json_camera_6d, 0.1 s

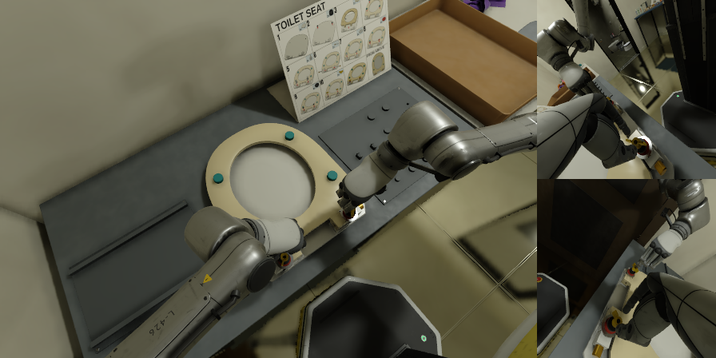R 207 60 646, 5 43 90, -86 48 -18, 10, tips 15 32 134, 17 69 135, 7 47 80, -11 43 71. L 34 164 599, 3 47 88, -94 31 -13, 10, tips 15 -32 134, 17 -68 135, 7 -47 80, -11 -44 71. Base. Camera 711, -4 -46 -89
{"right": {"position": [0.207, 0.060, 0.646], "rotation": [0.513, 0.762, -0.396, -0.857, 0.483, -0.181], "gripper": 0.010, "thumb": [0.015, 0.032, 0.134], "index": [0.017, 0.069, 0.135], "middle": [0.007, 0.047, 0.080], "ring": [-0.011, 0.043, 0.071]}, "left": {"position": [0.034, 0.164, 0.599], "rotation": [0.332, 0.826, -0.455, -0.943, 0.307, -0.132], "gripper": 0.010, "thumb": [0.015, -0.032, 0.134], "index": [0.017, -0.068, 0.135], "middle": [0.007, -0.047, 0.080], "ring": [-0.011, -0.044, 0.071]}, "base": [0.000, 0.000, 0.000]}

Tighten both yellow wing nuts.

{"right": {"position": [0.207, 0.059, 0.646], "rotation": [0.864, 0.430, -0.262, -0.501, 0.784, -0.366], "gripper": 0.010, "thumb": [0.016, 0.032, 0.135], "index": [0.016, 0.070, 0.135], "middle": [0.006, 0.047, 0.080], "ring": [-0.011, 0.043, 0.071]}, "left": {"position": [0.036, 0.165, 0.598], "rotation": [0.748, 0.576, -0.329, -0.662, 0.679, -0.317], "gripper": 0.009, "thumb": [0.016, -0.032, 0.134], "index": [0.016, -0.069, 0.135], "middle": [0.007, -0.047, 0.079], "ring": [-0.011, -0.044, 0.071]}, "base": [0.000, 0.000, 0.000]}
